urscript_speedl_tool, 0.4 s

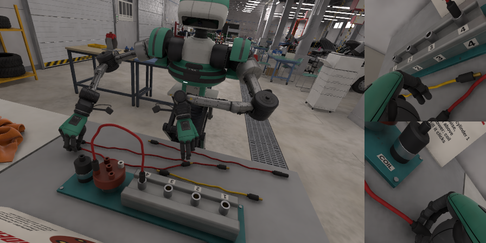R -392 494 590, -18 98 3, -16 0 -99, 13, tips 15 34 124, 24 61 125, 7 61 125, -10 43 56, -22 42 51. L 59 448 555, 16 99 2, -20 1 98, 30, tips 15 -24 124, 24 -70 126, 6 -70 125, -10 -40 66, -22 -39 60. Base. Camera 523, 6 48 88, 99 -11 0

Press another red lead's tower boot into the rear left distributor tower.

speedl(in_tool([-0.063, -0.008, 0.012, 0.00, 0.00, 0.00]), a=5) # right
rq_move(255) # right
set_thumb([-0.003, -0.004, 0.003]) # right
set_index([0.000, 0.000, 0.000]) # right
set_middle([0.000, 0.000, 0.000]) # right
set_ring([0.000, 0.000, 0.000]) # right
set_little([0.000, 0.000, 0.000]) # right
speedl(in_tool([0.032, -0.002, -0.005, 0.00, 0.00, 0.00]), a=5) # left
rq_move(174) # left
set_thumb([0.000, 0.000, 0.000]) # left
set_index([0.000, 0.000, 0.000]) # left
set_middle([0.000, 0.000, 0.000]) # left
set_ring([0.000, 0.000, 0.000]) # left
set_little([0.000, 0.000, 0.000]) # left
set_base([0.000, 0.000, 0.000])
